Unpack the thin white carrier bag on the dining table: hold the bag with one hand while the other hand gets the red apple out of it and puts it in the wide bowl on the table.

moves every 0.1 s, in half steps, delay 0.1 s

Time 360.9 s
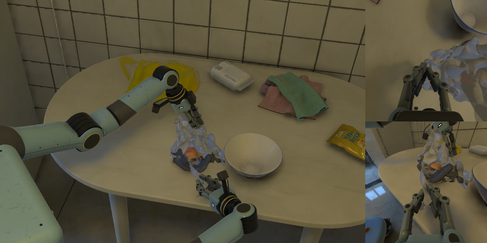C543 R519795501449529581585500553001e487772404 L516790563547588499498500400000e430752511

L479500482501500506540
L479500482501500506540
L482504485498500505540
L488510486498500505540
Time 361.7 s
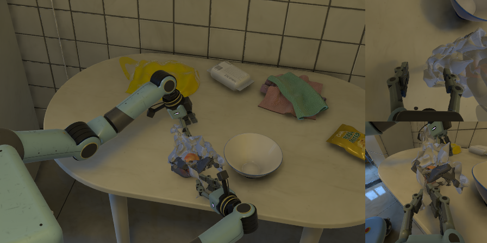C543 R519795501449530581585500553001e487772404 L511793558541591499498500400078e428759508

L517544497
L517540497
L511526499
hold
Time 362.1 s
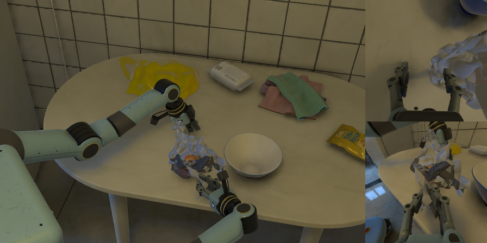C543 R519795501449530581585500553001e487772404 L514802558541591499498499400078e430758507

hold
L498506501503500501480
hold
L500506500
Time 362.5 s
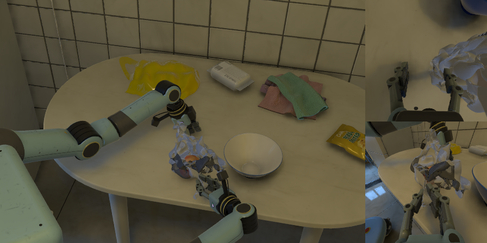C543 R519795501449529581585500553001e487772404 L514802558541591498498499400077e430757507

hold
L498504501503500501480
hold
hold
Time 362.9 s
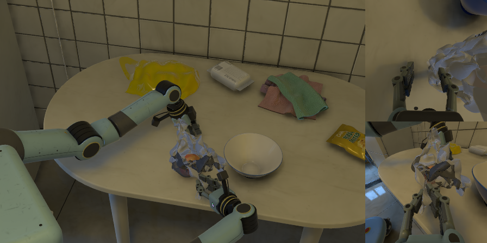C543 R519795501449529581585500553001e487772404 L515802558541591499498499400053e430757507

hold
L498506501500498500487
hold
L498504501503500501500
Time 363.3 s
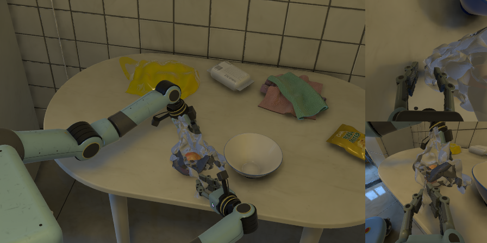C543 R519795501449529581585500553001e487772404 L515802557541591499498499400034e430757507

hold
L498504501501500502488
hold
hold
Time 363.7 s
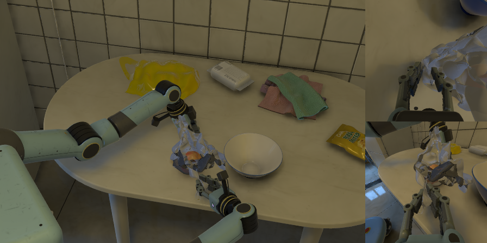C543 R519795501449529581585500553001e487772404 L515802557541591499498500400021e430757507

hold
L498504501502500499492
hold
L498504501
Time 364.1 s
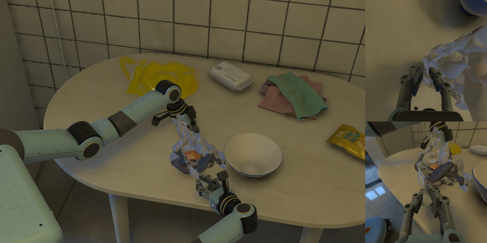C543 R519795501449529581585500553002e487772404 L515802558541591499498500400011e430757507

L500502500501500502497
hold
hold
L496496500
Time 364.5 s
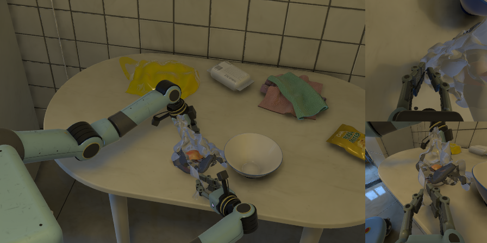C543 R519795501449529581585500553002e487772404 L515802558541591499498500400006e430757507

L492484502
L488472507500498500490
L486460508
L487464505
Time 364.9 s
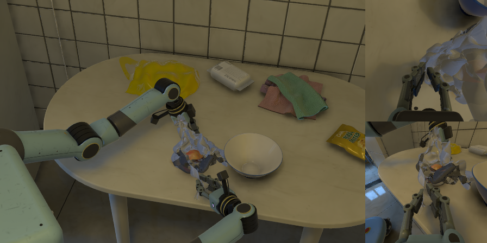C543 R519795501449529581585500553002e487772404 L513799558541591500499500400003e429758508

L494480501
hold
L500498500
hold
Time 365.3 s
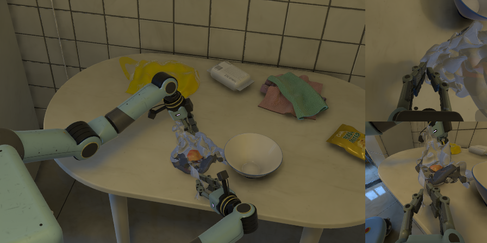C543 R519795501449530581585500553002e487772404 L512795559541591500499500400002e429758508

hold
hold
hold
hold
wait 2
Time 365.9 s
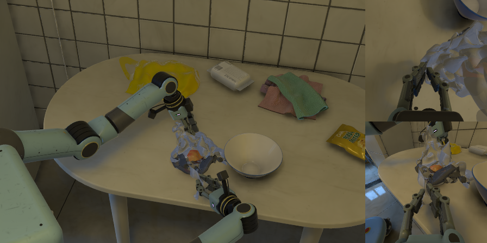C543 R519795501449530581585500553002e487772404 L512794559541591500499500400002e429758508

hold
hold
hold
hold
hold
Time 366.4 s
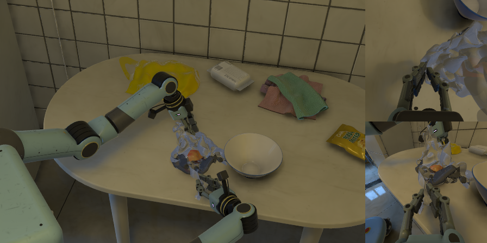C543 R519795501449529581585500553001e487772404 L512794559541591500499500400002e429758508

hold
R503504498 L487488498488488500500
R508508498 L475476496478474498500
R511510499 L467470498474466499500
R511510499 L466470496472466500500
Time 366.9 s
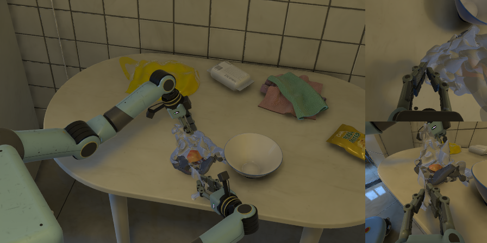C543 R520796501449529581584500554001e488771404 L509792559541591497507493400001e427759509

R510510497 L468472495472466500500
R510510497 L468470495472466500500
L469466494472466500500
L472464495471468498500
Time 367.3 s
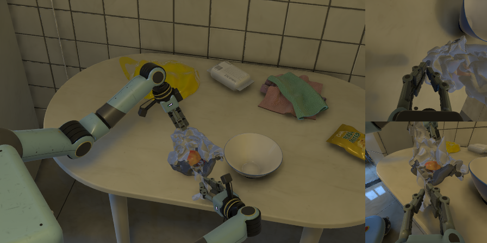C543 R522798501449529581584500553001e491768404 L503786558544589491531475408002e422761512

L476460493469480497500
L478454489467494494500
L482448487464502493500
L485444485463504491500
